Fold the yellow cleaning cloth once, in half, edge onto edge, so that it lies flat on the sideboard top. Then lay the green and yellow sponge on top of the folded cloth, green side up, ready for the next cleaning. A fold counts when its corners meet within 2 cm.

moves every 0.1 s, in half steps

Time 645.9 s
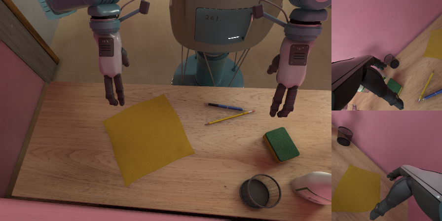C565 R462626326500600500492500400096t515488623i521606624m504606625e410611388 L556626317500600500507500600096t515512623i521394624m504394625e630593345

hold
hold
R504502500500500496500
R511504500502502490500
R519506499504506483500
R525506498505508476500
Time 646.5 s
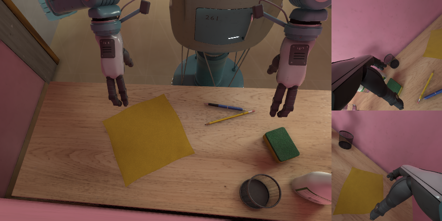C565 R465626326508600502490503401096t515488623i521606624m504606625e410612388 L556626317500600500507500600096t515512623i521394624m504394625e630593345

R534508499507510469500e499502503
R540506498508512462500e498502505
R548504500512514456500e496504506
R552502500516518450500e500508500
R556498498520522444500e497510503
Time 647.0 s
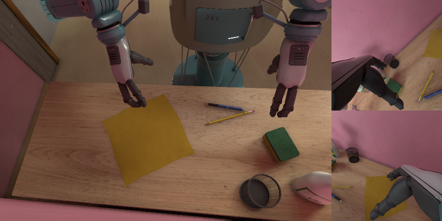C565 R478627326545589508481519404096t515488623i521606624m504606625e410613389 L556626317500600500507500600096t515512623i521394624m504394625e630593345

R558492499525526435500e498510505
R558484499532530430500e498510505
R557476496538534425500e498512505
R553468491546538422500e498512505
R546460485552542417500e497512508
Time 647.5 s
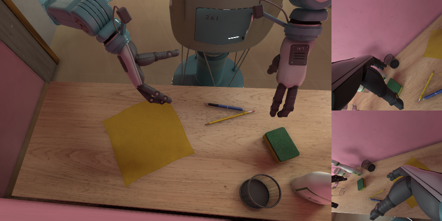C565 R495619325592539508481562424096t515488623i521606624m504606625e410616390 L556626317500600500507500600096t515512623i521394624m504394625e630593345

R536454476559544414500e498512505
R524448468569546410500e498514505
R509448459576546407500e500514504
R492448449583546404500e499512507
R475454441588544400500e499512507
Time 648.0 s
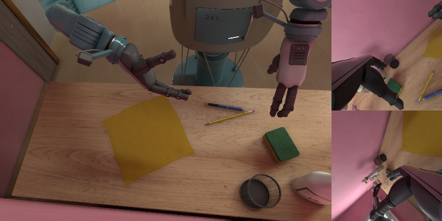C565 R497603313588465467530593480096t515488623i521606624m504606625e409619391 L556626317500600500507500600096t515512623i521394624m504394625e630593345

R459462433595544395500
R444470428600540391500
R431476429603538383500
R424486432604534376500
R424496438600528376500
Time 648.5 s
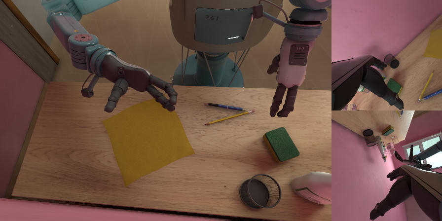C565 R479597293521467408597517516096t515488623i521606624m504606625e409622393 L556626317500600500507500600096t515512623i521394624m504394625e630593345

R432498452590522380500
R448500470580516391500
R464500482571510401500
R477502492564508410500e499498503
R489508500560504416500
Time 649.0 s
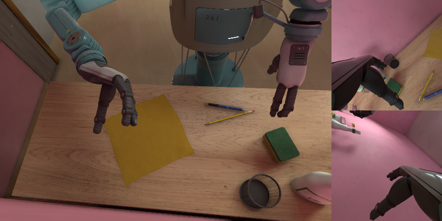C565 R467600287505526404570430485096t515488623i521606624m504606625e408621394 L556626317500600500507500600096t515512623i521394624m504394625e630593345

R501514508561502422500
R507516512559502430500
R511524515561502438500
R510534520562502446500e500496500
R507546523562504457500
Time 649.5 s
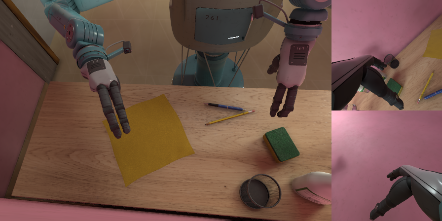C565 R470608291529564429524423441096t515488623i521606624m504606625e408619395 L556626317500600500507500600096t515512623i521394624m504394625e630593345

R500560526564508471500
R490570528562510487500
R478576531558508504500e498500501
R467574531550504516500e501504497
R463570531542500523500e501504497
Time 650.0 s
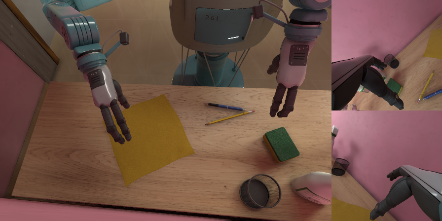C565 R465627300527590466516461409096t515488623i521606624m504606625e408619395 L556626317500600500507500600096t515512623i521394624m504394625e630593345

R461560531535498527500e501500497
R461554531533496527500e499500498
R464546528528494525500e501500497
R469538528525492522500e501502497
R472530527520492517500
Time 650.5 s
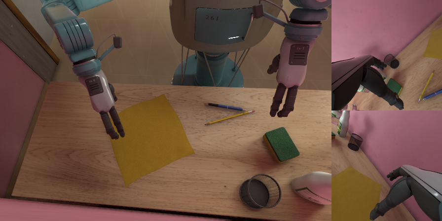C565 R455640310507599491527490404096t515488623i521606624m504606625e408619394 L556626317500600500507500600096t515512623i521394624m504394625e630593345

R478524520517494515500
R482516514514496512500
R489508511509496507500
R494504507
hold
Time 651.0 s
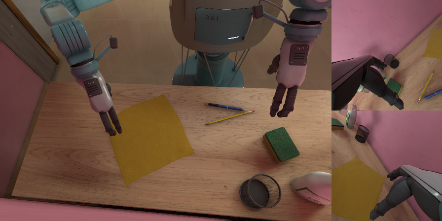C565 R451643313500600500530500405096t515488623i521606624m504606625e408619394 L556626317500600500507500600096t515512623i521394624m504394625e630593345

hold
hold
R498510490500496500500t500504501i500496501m500496500 L470518500501496502500t500496501i500504501m500504500
R497522482500494500500t500510501i500490501m500490500 L439536500499490503500t500490501i500510501m500510500
R494528476501492497500t500511501i500488501m500488500 L415550499500486504500t500489501i500512501m500512500
R495528478501492497500t500513500i500488500m500488500 L409552499500484504500t500487500i500512500m500512500
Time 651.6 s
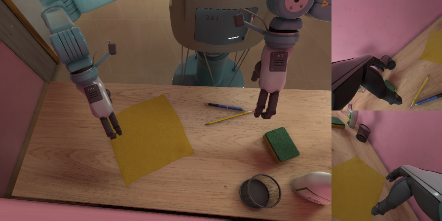C565 R451647310501600500534500406085t515497624i521595626m504597625e409620393 L545632317498600500501500600084t515503624i521405626m504403625e619594341

R497528477501490497500t500512500i500489500m500488500 L407556500500484504500t500488500i500511500m500512500
R496530476501490497500t500512500i500489500m500488500 L405556501498486505500t500488500i500511500m500512500e404518484
R495532472501490497500t500513500i500489500m500488500 L407556500499486507500t500487500i500511500m500512500e403520491
R495532472499490498500t500506500i500493500 L407554500499484507500t500494500i500507500e403522497
R495532474499490498500t500510499i500494499m500497499 L407556500499484507500t500490499i500506499m500503499
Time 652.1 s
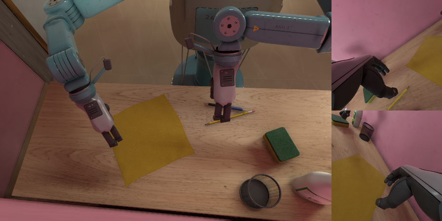C565 R450655303503600502542500409050t515515624i521579626m504579625e411624388 L521647317494600499487500599049t515485624i521421626m504421625e594600337

R494530474501490497500t500499500i500498500m500498500 L407556500498484505500t500501500i500502500m500502500
R495528478502490499500t500503500i500497500m500496500 L407556500498486505500t500497500i500503500m500504500
R496524480500492500500t501510499i500492499m500496500 L409554499498486505500t500490498i500508499
R497522482499494498500t502527494i500482496m500491498 L418548500498486505500t502473494i500518496m500509498
R497520482499494498500t500501500i500499500m500499500 L434538502500488504500t500499500i500501500m500501500
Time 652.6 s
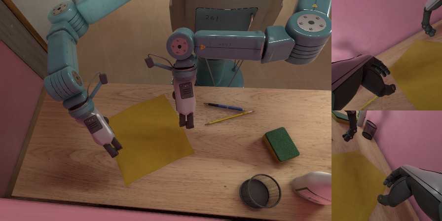C565 R448662298504600503549500413027t516529623i521567624m504573625e414627384 L497661316490599497474500596026t516471622i521433624m504427625e568609342

R497514488t499491502i500507502 L461522501500494504500t499509502i500493502
R500506496500498500500i500510502 Lt499514503i500490502
hold
hold
hold
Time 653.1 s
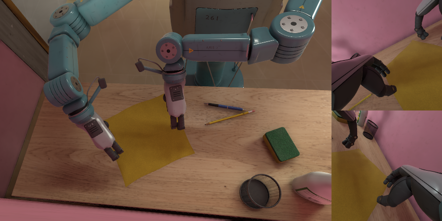C565 R448663296505600503551500414040t515520625i521574625m504574625e415628383 L492663317489599497471500596039t515480624i521426625m504426625e564612344

R499520503 L499520503
R498540505 L498540505e498534501
R498552505 L497552503e496544502
R499550503 L499550503e499544503
R499542503 L501542502e499538503
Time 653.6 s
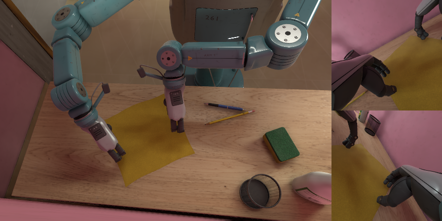C565 R448673297505600503551500414040t515520625i521574625m504574625e414631384 L492673317489599497471500596039t515480625i521426625m504426625e563619344

R498530501 L501532502e499532503
R500518500 L500518500
hold
R500506500
Rt500500499 Lm500499501
hold
Rm500501501 Lt500501500
R500508500 L500510500
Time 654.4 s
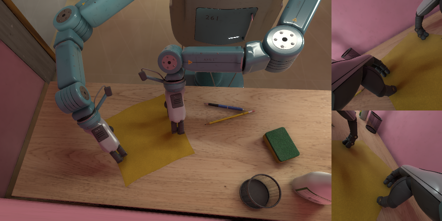C565 R448676297505600502551500414040t515519624i521574625m504574625e414632385 L492676317489599496471500596039t515480624i521426625m504426625e563623345

R500510500t501500500 Lm499498502
hold
hold
Rt500504501i500495500m500496501 Lt500495500i500505500m500504501
hold
Rt500505500i500495500m500495500 Lt500495500i500505500m500504500
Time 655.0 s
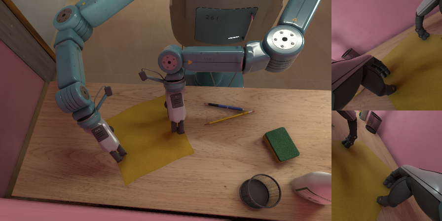C565 R448676297505600502551499414036t515520625i521570625m504570625e414632385 L492676317489599496471501596033t515477624i521430625m504429625e563623345

Rt500506500i500495500m500495500 Lt500495500i500505500m500504500
Rt500506500i500495500m500495500 Li500505500m500504500
Rt500506500i500495500m500495500 Lt500495500i500505500m500504501
R499512498502500499500t500507500i500495500m500495500 Lt500495500i500505500m500504501
Rt501507499i500495500m500495500 Lt500495500i500505500m500504501
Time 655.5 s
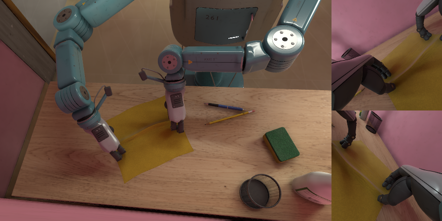C565 R448676297505600503551500414024t515524625i521563625m504564625e415632385 L492676317488599496471500596022t516473625i521437625m504434625e563623345

Rt500502499i500495500m500495500 Lt500495500i500505500m500504501
Ri500495500m500497500 Lt499495500i500505500m500504501
Ri500494500m500501500 L498512501t499494500i500506500m500500501
Ri500494500 Lt499494500i500506500m500499500
Ri500494499 Lt499493499i500506499
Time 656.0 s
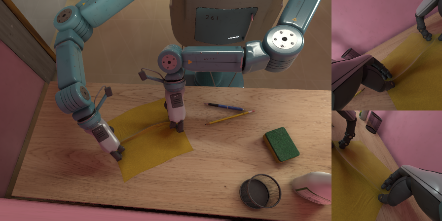C565 R448676297505600502551499414018t515526624i521555626m504562625e415632384 L492676317488599496471500596013t516468625i521443627m504436625e563623345

Ri500493499 L500512500t499498499i500508499
Ri500494499 Lt499497499i500507499
Ri500495499 Lt500491497i499506497m500502499
Rt500504500i500498499m499500500 Lt501484495i499508496m500504499
Rt501512498i499495498m500497500 Lt501479493i499511494m500506499
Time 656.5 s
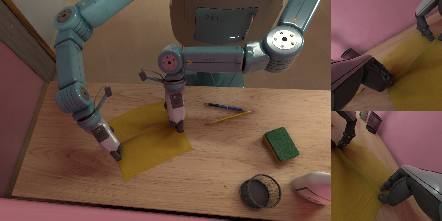C565 R448676297505600502551500414013t515527624i521547624m504562625e415632384 L492676317488599496471500596005t517463624i521448626m505437624e563623345

Rt501519495i499491496m500495498 Lm500505499
Rt501518494i499490495m500493498
Rt501515495
Ri497491496 Lt500483493m500504499
R499496498500504500500t502512497i496493497m500498500 L501498497500502500500i498514494
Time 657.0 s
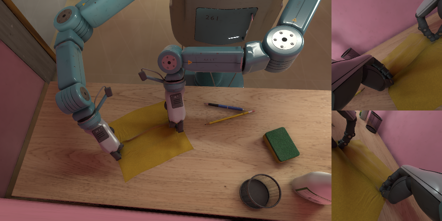C565 R448677297505600503551500414000t513540621i522544623m504555622e415633385 L492676317488599496471500596004t517461624i522447626m504439624e563623345

R497480499497508499500i497493497m500498500 L502476495497506499500
R498460496494512496500t504510497i498490495m500497500 L504450488494510500500
R500444496493516494500t504510497m500497500 L505428485492514501500
R500440494493518494500m500497500 L504422479490516502500
R501440491494518496500t504495503i502503501m500503502 L506428467492514501500
